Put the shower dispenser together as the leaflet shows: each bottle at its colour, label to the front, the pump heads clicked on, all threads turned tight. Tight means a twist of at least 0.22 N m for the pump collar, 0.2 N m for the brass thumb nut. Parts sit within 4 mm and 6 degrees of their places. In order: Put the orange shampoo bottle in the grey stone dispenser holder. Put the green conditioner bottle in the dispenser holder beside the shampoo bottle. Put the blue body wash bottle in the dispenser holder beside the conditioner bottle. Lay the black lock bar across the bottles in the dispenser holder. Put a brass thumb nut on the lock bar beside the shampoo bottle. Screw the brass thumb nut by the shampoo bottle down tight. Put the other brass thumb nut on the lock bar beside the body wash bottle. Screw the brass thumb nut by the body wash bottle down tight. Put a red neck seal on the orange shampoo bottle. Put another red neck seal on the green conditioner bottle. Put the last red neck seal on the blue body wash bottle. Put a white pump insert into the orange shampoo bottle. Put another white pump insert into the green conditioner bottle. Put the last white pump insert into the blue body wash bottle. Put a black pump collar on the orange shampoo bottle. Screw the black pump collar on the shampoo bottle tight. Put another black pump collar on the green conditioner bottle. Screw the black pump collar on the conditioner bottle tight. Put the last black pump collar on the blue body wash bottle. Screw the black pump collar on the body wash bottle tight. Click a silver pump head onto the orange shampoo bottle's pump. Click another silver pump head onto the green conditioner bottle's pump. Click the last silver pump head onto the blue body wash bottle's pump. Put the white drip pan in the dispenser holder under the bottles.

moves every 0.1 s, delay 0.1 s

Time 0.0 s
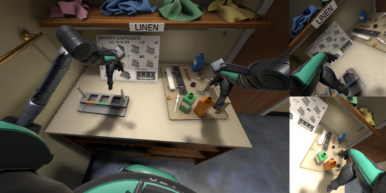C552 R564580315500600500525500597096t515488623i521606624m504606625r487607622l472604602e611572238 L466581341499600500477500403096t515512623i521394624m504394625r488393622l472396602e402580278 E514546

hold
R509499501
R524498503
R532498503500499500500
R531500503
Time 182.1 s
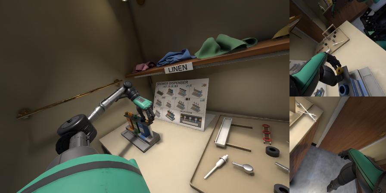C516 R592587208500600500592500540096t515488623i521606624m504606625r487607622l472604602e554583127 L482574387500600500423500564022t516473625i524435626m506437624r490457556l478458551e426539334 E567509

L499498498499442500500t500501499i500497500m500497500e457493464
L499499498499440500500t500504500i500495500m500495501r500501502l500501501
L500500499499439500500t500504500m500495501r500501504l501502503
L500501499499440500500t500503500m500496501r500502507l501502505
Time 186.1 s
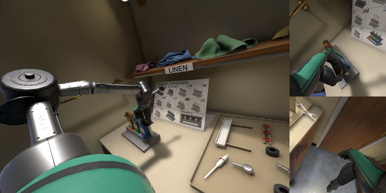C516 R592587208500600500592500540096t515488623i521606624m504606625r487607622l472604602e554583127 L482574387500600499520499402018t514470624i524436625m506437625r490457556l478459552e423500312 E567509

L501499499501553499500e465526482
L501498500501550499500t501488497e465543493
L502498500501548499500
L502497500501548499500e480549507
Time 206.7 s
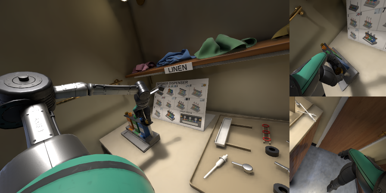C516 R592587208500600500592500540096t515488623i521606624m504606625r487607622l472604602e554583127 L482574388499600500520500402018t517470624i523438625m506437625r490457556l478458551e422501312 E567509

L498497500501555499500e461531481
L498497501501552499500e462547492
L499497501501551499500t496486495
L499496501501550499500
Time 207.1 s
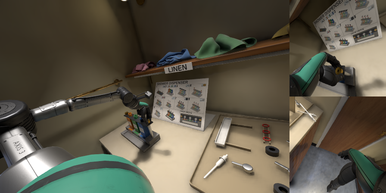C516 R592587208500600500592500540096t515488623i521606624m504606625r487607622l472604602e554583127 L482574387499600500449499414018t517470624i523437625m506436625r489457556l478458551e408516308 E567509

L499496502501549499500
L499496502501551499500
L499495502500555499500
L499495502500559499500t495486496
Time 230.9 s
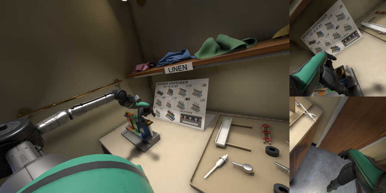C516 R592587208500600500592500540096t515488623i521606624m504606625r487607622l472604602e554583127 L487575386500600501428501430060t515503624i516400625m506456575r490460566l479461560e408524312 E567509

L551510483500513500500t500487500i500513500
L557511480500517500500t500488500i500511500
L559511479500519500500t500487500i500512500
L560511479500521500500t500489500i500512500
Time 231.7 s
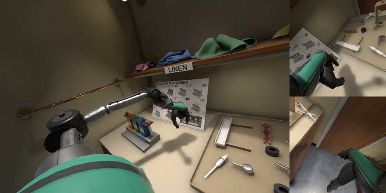C516 R592587208500600500592500540096t515488623i521606624m504606625r487607622l472604602e554583127 L533584371500600500402500479026t515482624i515425626m506456575r490460566l479461560e431536337 E567509

L560511479500525499500t501495499i501508499m500500499l500500499
L560511480500525499500t500499500i500501500m501500500l501500500
L560510480500524499500m501500500
L560510480501523499500m500500501e565525508
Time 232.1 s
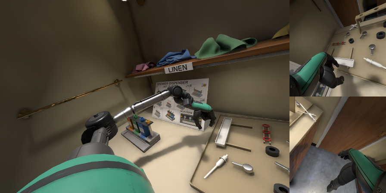C516 R592587208500600500592500540096t515488623i521606624m504606625r487607622l472604602e554583127 L558588362500600499401500514022t515479624i515428625m507457574r490460566l479461559e455550345 E567509

L560511479501521500500m499500500
L560510479501520500500
L559511479500518499500
L557511480500514499500
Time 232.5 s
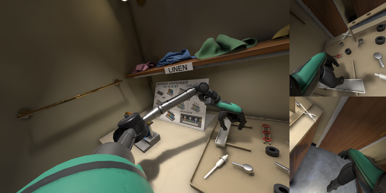C516 R592587208500600500592500540096t515488623i521606624m504606625r487607622l472604602e554583127 L579593355499600500408499539023t515480624i515427626m506457574r490460566l479461560e483557344 E567509

L552511482501510499500
L540509486501506499500
L527508491
L513504496
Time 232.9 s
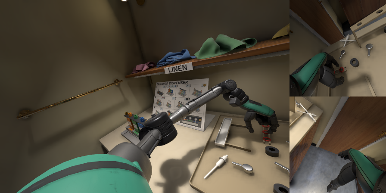C516 R592587208500600500592500540096t515488623i521606624m504606625r487607622l472604602e554583127 L598597348499600500414499551023t515480624i515427626m506457574r490460566l479461560e502558336 E567509

hold
L500499501
hold
hold
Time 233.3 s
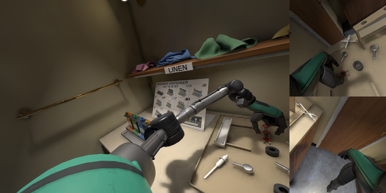C516 R592587208500600500592500540096t515488623i521606624m504606625r487607622l472604602e554583127 L600598348500600500414500550023t515480624i515427626m506457574r490460566l479461560e503558335 E567509

L499508501500499500500
L499516502
L499519502
L500514501
L499509500
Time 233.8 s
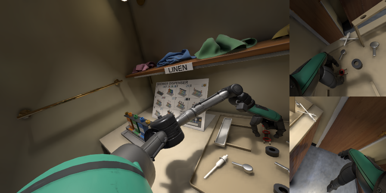C516 R592587208500600500592500540096t515488623i521606624m504606625r487607622l472604602e554583127 L600604348500600500413500550023t515480624i515427626m506457574r490460566l479461560e503560335 E567509

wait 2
L500499500
hold
L500501500
L500503500
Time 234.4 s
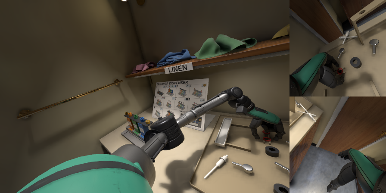C516 R592587208500600500592500540096t515488623i521606624m504606625r487607622l472604602e554583127 L600605348500600500413500550023t515480624i515427626m506457574r490460566l479461560e502561335 E567509

L500505500
L500506499
L500505499
L500500500t500499500
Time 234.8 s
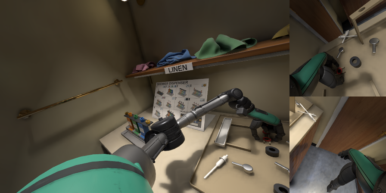C516 R592587208500600500592500540096t515488623i521606624m504606625r487607622l472604602e554583127 L600607348500600500413500550023t515480624i515427626m506457574r490460566l479461560e503562335 E567509

hold
hold
hold
hold
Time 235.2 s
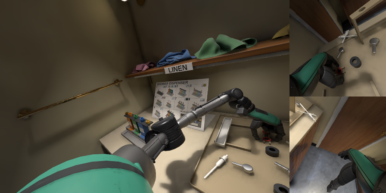C516 R592587208500600500592500540096t515488623i521606624m504606625r487607622l472604602e554583127 L600607348500600500413500550023t515480625i515427626m506457574r490460566l479461560e503561335 E567509

hold
Lt500497500i500502500
L499499499499500499500t500492500i500508500
Lt500496500i500504500
Lt500494499i500506499m500500499r500500499l500500499
Lt501491498i501509498m500500497r500500497l500500497
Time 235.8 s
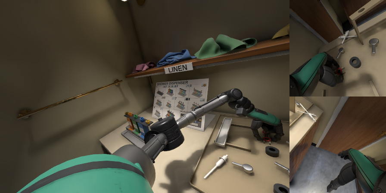C516 R592587208500600500592500540096t515488623i521606624m504606625r487607622l472604602e554583127 L600607348501600499413501550014t515474624i516433625m506457574r490460566l479461559e502562335 E567509

Lt500499500i500502500m500500501r500500501l500500501
Li499500501r500500501l500500501
Lt500499500i500501500m500500501
Lt501492498i501508498m500500497r500500497l500500498
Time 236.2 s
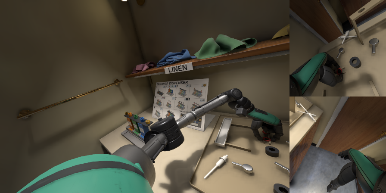C516 R592587208500600500592500540096t515488623i521606624m504606625r487607622l472604602e554583127 L600607348501600499413501550010t515471624i516436625m506457574r490460566l479461559e502562335 E567509

Lt500491498i501509497l501500497
Lm500500497r500500497
Lm500500497r500500497l501499497
Lm500500497r500500497
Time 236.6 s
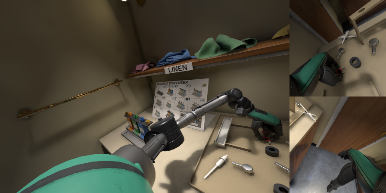C516 R592587208500600500592500540096t515488623i521606624m504606625r487607622l472604602e554583127 L600607348501600499413501550008t515470624i516437625m506457570r490460561l479460555e502562335 E567509

Lm500500497r500500497l500500498
Lt501493498m500500497r500500497l500500498
L500498500
L499496500m500500497r500499498l500499498
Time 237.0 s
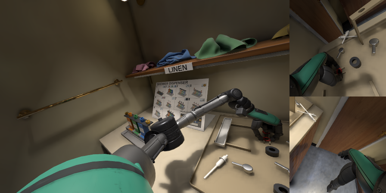C516 R592587208500600500592500540096t515488623i521606624m504606625r487607622l472604602e554583127 L600606348501600499413501550008t515470624i515437625m506457566r490460559l479460553e502562335 E567509

L498490501
L495485503500499500500
L485480509500497500500m500499498r499499499l500499499
L471479517500496500500
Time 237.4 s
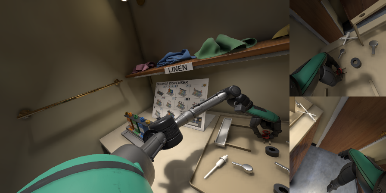C516 R592587208500600500592500540096t515488623i521606624m504606625r487607622l472604602e554583127 L597601349501600499412501548008t515470624i515437625m506456564r490459557l479459552e499560337 E567509

L458479525500494500500
L450480530500492501500i501507499r500499499
L446480532500490501500
L445482532500489500500e446487512
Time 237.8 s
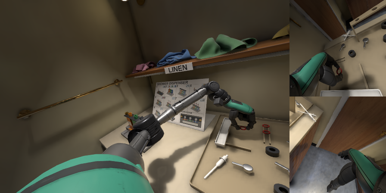C516 R592587208500600500592500540096t515488623i521606624m504606625r487607622l472604602e554583127 L579593361500600500408500538008t515470624i515437625m506456563r490458556l478459551e481558344 E567509

L445483532499488500500e446484508
L445483532499487500500
L444485532499486501500
L445485533500486501500
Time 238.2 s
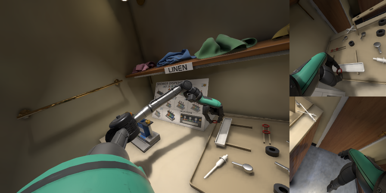C516 R592587208500600500592500540096t515488623i521606624m504606625r487607622l472604602e554583127 L553585375501600500402501518008t515470624i515437625m506456563r490458556l478459551e459551346 E567509

L445485533500486501500
L445485533500486500500
L445485532499485500500
L445486533499485500500
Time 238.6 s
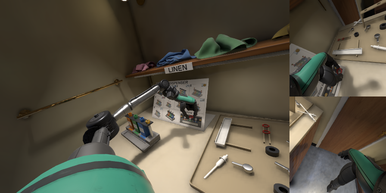C516 R592587208500600500592500540096t515488623i521606624m504606625r487607622l472604602e554583127 L531579389501600500400501498008t515470624i515437625m506456563r490458556l478459551e442542342 E567509

L445486533500485501500
L445486533500485501500
L445486532500485500500
L444487532500486500500e482491489
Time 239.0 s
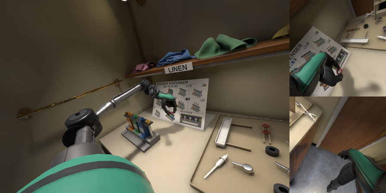C516 R592587208500600500592500540096t515488623i521606624m504606625r487607622l472604602e554583127 L509574402501600500403501477008t515470624i515437625m506456563r490458556l478459551e431535337 E567509

L444487532500487500500
L444488532500487500500
L443488531500488501500
L443489531500489501500
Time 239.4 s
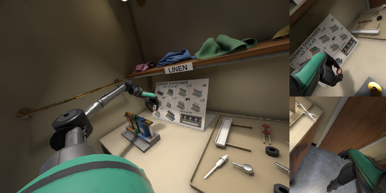C516 R592587208500600500592500540096t515488623i521606624m504606625r487607622l472604602e554583127 L489570413501600500408501462008t515470624i515437625m506456563r490458556l478459551e427533334 E567509

L442490530500490500500
L442491529500490500500
L443493526501492501500
L447496522501495501500
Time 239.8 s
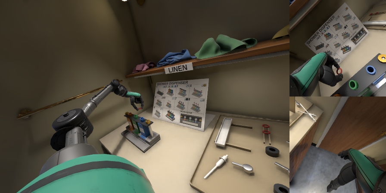C516 R592587208500600500592500540096t515488623i521606624m504606625r487607622l472604602e554583127 L465566425501600500413501450008t515470624i515437625m506456563r490458556l478459551e429534335 E567509

L459501513
L472505505
L485504501500500501500
hold
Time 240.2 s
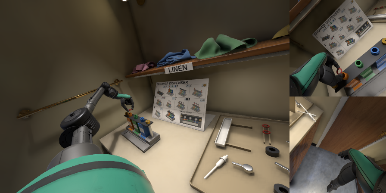C516 R592587208500600500592500540096t515488623i521606624m504606625r487607622l472604602e554583127 L452567428501600501414501448008t515470624i515437625m506456563r490458556l478459551e432535337 E567509

L500500500
hold
hold
L499505498
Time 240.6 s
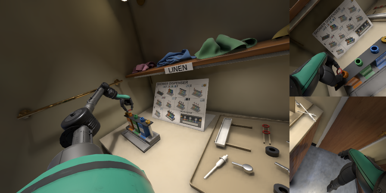C516 R592587208500600500592500540096t515488623i521606624m504606625r487607622l472604602e554583127 L452567428501600501414501448008t515470624i515437625m506456563r490458556l478459551e432535337 E567509

L497510497
L497512497
L499510498
L500507499
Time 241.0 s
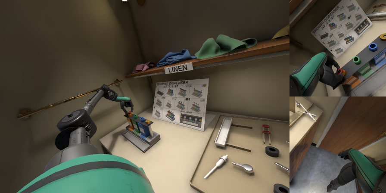C516 R592587208500600500592500540096t515488623i521606624m504606625r487607622l472604602e554583127 L451571427501600501414501448008t515470624i515437625m506456563r490458556l478459551e429535335 E567509

hold
hold
Lt502494499i501507498m500499500r500499499
hold
Lt501497500i500504499
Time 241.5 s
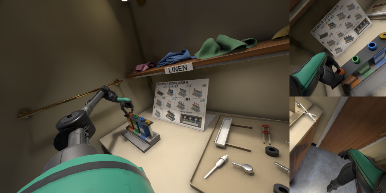C516 R592587208500600500592500540096t515488623i521606624m504606625r487607622l472604602e554583127 L451571427501600501414501448008t515470624i515437625m506455562r490457556l478459551e429535335 E567509

Lt500499500i500499500m500501500r500501500
L500500501t500501500
Li500498500
Lt500502500i500498500
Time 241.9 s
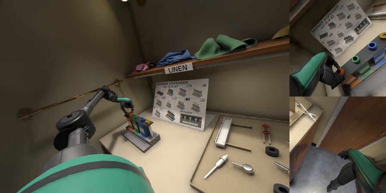C516 R592587208500600500592500540096t515488623i521606624m504606625r487607622l472604602e554583127 L451571427501600501414501448010t515471624i515436625m506456562r490458556l478459551e429535336 E567509

Lt500503500i500497500
Lt500504500i500497500
hold
Lt500501500i500497500m500501505r500500503l501502502
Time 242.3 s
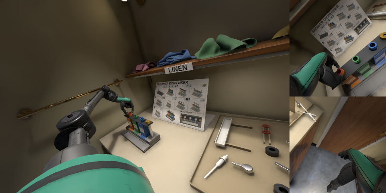C516 R592587208500600500592500540096t515488623i521606624m504606625r487607622l472604602e554583127 L451571427501600501414501448016t515475624i515433625m506456562r490458556l478459551e429535335 E567509

L500500499m500502507r500501504l500502505
Lm500501507r500501507l500502505
Lt500501500m500500506l500500503
Lm500498504r500501504l501500502
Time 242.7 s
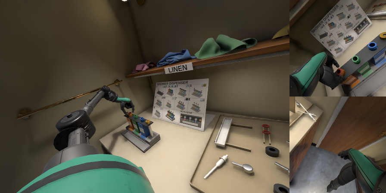C516 R592587208500600500592500540096t515488623i521606624m504606625r487607622l472604602e554583127 L451572427501600501414501448016t515475624i515430625m506458570r490459562l478461556e429535335 E567509

Lm500499503r500500502l501500502
Lr500500502
L500498500t500503500i499497500m500500501r500500502l500500502
L500488500m500500501
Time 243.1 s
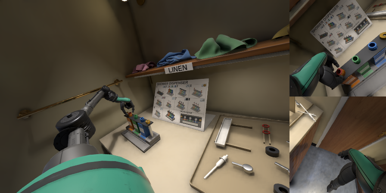C516 R592587208500600500592500540096t515488623i521606624m504606625r487607622l472604602e554583127 L451572427501600501414501448018t515476624i515430625m506457573r490459565l479461558e429535335 E567509

L501480500i500498500
L507480496500501500500
L516488492500502500500
L532495485501504501500
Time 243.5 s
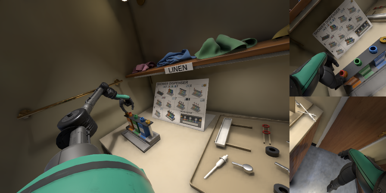C516 R592587208500600500592500540096t515488623i521606624m504606625r487607622l472604602e554583127 L453565426501600501414501449022t514479624i515427625m506457574r490460566l479461559e429534335 E567509

L547502479501506501500
L557507473502509501500
L561510471502511501500
L562511470502512501500
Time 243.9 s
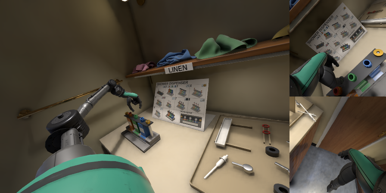C516 R592587208500600500592500540096t515488623i521606624m504606625r487607622l472604602e554583127 L472566418499600503409500457022t514479624i515427625m506457574r490460566l479461559e423532331 E567509

L563512471502513500500
L563512471503513500500
L563513471503514500500
L562513471504515500500
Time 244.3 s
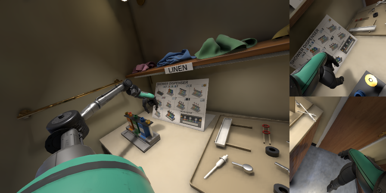C516 R592587208500600500592500540096t515488623i521606624m504606625r487607622l472604602e554583127 L501572405498600507403500477022t515479624i515427625m506457574r490460566l479461559e426534334 E567509

L561513472504515500500
L561513472504516500500
L561513472504516500500
L562514471504516500500
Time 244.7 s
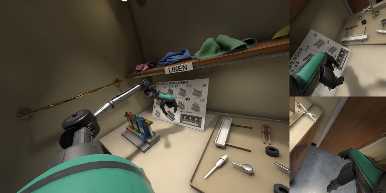C516 R592587208500600500592500540096t515488623i521606624m504606625r487607622l472604602e554583127 L523577395500599512400500496022t515479624i515427625m506457574r490460566l479461559e436539340 E567509

L561514471504515499500
L561513472504515499500
L561513472504515499500
L562513472503515499500
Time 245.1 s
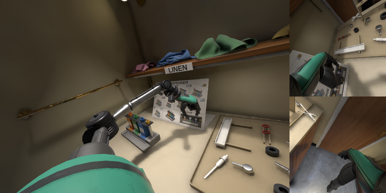C516 R592587208500600500592500540096t515488623i521606624m504606625r487607622l472604602e554583127 L551583383504598518402500521022t515479624i515427625m506457574r490460566l479461559e453548345 E567509

L561514472503514499500
L561514472504513498500
L561514472504512498500
L561514472503511498500e554510492
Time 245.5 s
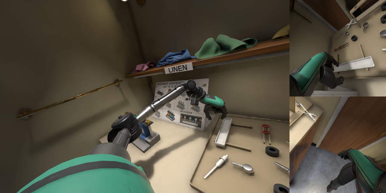C516 R592587208500600500592500540096t515488623i521606624m504606625r487607622l472604602e554583127 L576589371509597521408500539022t515479624i515427625m506457574r490460566l479461559e474556345 E567509

L561515473502510499500
L559514474502507499500
L555514475502505499500
L543512481
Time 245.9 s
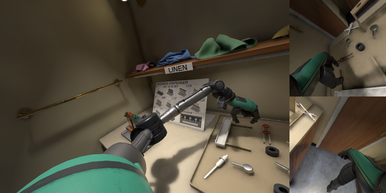C516 R592587208500600500592500540096t515488623i521606624m504606625r487607622l472604602e554583127 L598595362511597521412499548022t515479624i515427625m506457574r490460566l479461559e497558338 E567509

L530509488501501499500
L515504495
hold
hold
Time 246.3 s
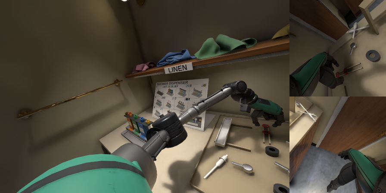C516 R592587208500600500592500540096t515488623i521606624m504606625r487607622l472604602e554583127 L609598357512597522413499550022t515479624i515427625m506457574r490460566l479461559e505558334 E567509

hold
hold
L499508500500500499500
L499516500
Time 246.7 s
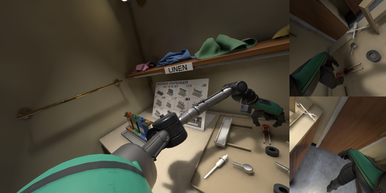C516 R592587208500600500592500540096t515488623i521606624m504606625r487607622l472604602e554583127 L609599357513597523413500550022t515479624i515427625m506457574r490460566l479461559e505559334 E567509

L499520500
L500516500
L500510499
hold
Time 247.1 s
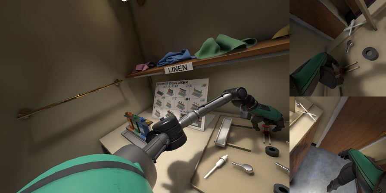C516 R592587208500600500592500540096t515488623i521606624m504606625r487607622l472604602e554583127 L608605357513597522413500550022t515479624i515427625m506457574r490460566l479461559e504562334 E567509

hold
hold
L499501500
L499503500
L499505500
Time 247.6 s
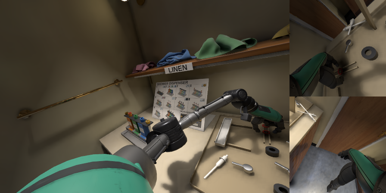C516 R592587208500600500592500540096t515488623i521606624m504606625r487607622l472604602e554583127 L608606357513597523413500550022t515479624i515427625m506457574r490460566l479461559e504562334 E567509

L500505500
L500500500
Lt501500501
hold
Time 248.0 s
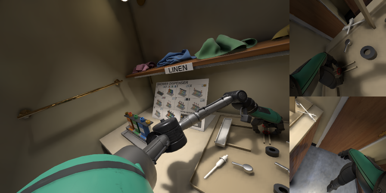C516 R592587208500600500592500540096t515488623i521606624m504606625r487607622l472604602e554583127 L608607357513597523413500550022t514479624i515427625m506457574r490460566l479461559e504563334 E567509

hold
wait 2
Lt501499500i500501500
L500500501t501494500i500506500
L501500501t500494500i500511500
